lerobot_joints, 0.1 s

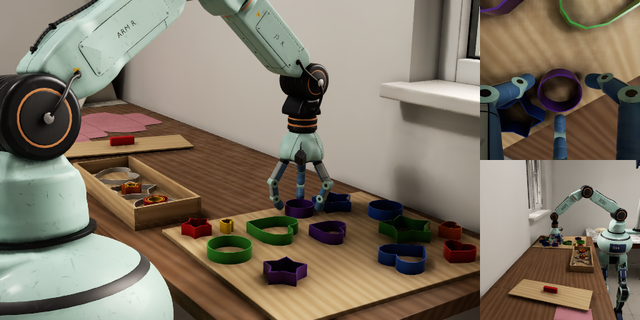R joints 79 50 82 9 47 -106, 93 -580 878, 0 1 -100, 94 35 0, 74, tips 0 -45 147, 39 23 147, -39 23 146. Torso joints 291. Base. Camera -955 249 1325, 81 -53 -26, -54 -84 0
{"j1.pos": 78.9, "j2.pos": 50.4, "j3.pos": 82.0, "j4.pos": 9.2, "j5.pos": 47.4, "j6.pos": -105.8, "grip.pos": 52, "thumb_x.pos": 0.0, "thumb_y.pos": -45.3, "thumb_z.pos": 146.5, "index_x.pos": 38.9, "index_y.pos": 22.6, "index_z.pos": 146.7, "middle_x.pos": -39.0, "middle_y.pos": 22.6, "middle_z.pos": 146.4, "t1.pos": 290.7, "forward.pos": 0.0, "left.pos": 0.0, "turn_left.pos": 0.0}

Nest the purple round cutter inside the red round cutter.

{"j1.pos": 78.8, "j2.pos": 51.1, "j3.pos": 82.0, "j4.pos": 9.4, "j5.pos": 46.5, "j6.pos": -105.9, "grip.pos": 48, "thumb_x.pos": 0.0, "thumb_y.pos": -40.3, "thumb_z.pos": 146.5, "index_x.pos": 34.9, "index_y.pos": 19.6, "index_z.pos": 146.7, "middle_x.pos": -35.1, "middle_y.pos": 20.6, "middle_z.pos": 146.3, "t1.pos": 290.7, "forward.pos": -0.1, "left.pos": 0.0, "turn_left.pos": 0.0}
